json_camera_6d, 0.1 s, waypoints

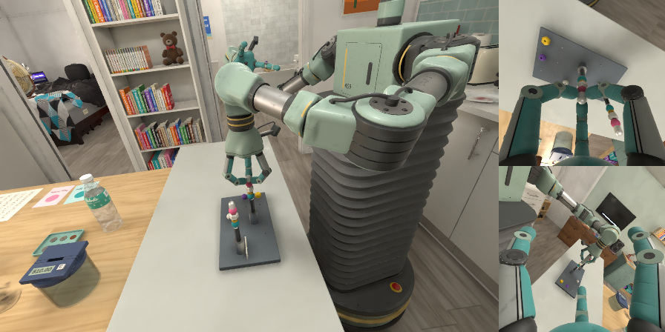R 19 -330 777, 35 51 -79, -94 15 -32, 142, tips 0 -82 147, 71 41 147, -71 41 147. L -1 39 593, 11 85 51, 85 19 -49, 14, tips 0 15 133, 13 -7 133, -13 -7 133. Base. Camera 492, -11 -85 -51
{"right": {"position": [0.019, -0.330, 0.777], "rotation": [0.042, -0.849, -0.526, -0.936, 0.151, -0.319], "gripper": 0.142, "thumb": [0.000, -0.082, 0.147], "index": [0.071, 0.041, 0.147], "middle": [-0.071, 0.041, 0.147]}, "left": {"position": [-0.001, 0.039, 0.593], "rotation": [0.516, -0.487, 0.705, 0.850, 0.186, -0.494], "gripper": 0.014, "thumb": [0.000, 0.015, 0.133], "index": [0.013, -0.007, 0.133], "middle": [-0.013, -0.007, 0.133]}, "base": [0.000, 0.000, 0.000]}

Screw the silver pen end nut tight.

{"right": {"position": [0.019, -0.330, 0.777], "rotation": [0.043, -0.849, -0.526, -0.936, 0.151, -0.319], "gripper": 0.142, "thumb": [0.000, -0.082, 0.147], "index": [0.071, 0.041, 0.147], "middle": [-0.071, 0.041, 0.147]}, "left": {"position": [-0.001, 0.039, 0.593], "rotation": [0.460, -0.497, 0.736, 0.881, 0.154, -0.446], "gripper": 0.004, "thumb": [0.000, 0.010, 0.133], "index": [0.008, -0.004, 0.133], "middle": [-0.008, -0.004, 0.133]}, "base": [0.000, 0.000, 0.000]}
